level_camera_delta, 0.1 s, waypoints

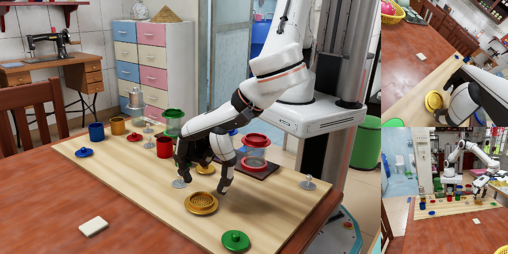R 27 365 570, 1 100 1, -86 0 52, 41, tips 21 24 177, 21 109 178, 9 62 105, -14 57 93, -31 55 85. Camera 1189, 0 38 92, 100 1 0

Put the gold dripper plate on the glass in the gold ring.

R495511494499500501501t500500500i500500500m500500499r500500500l500500500
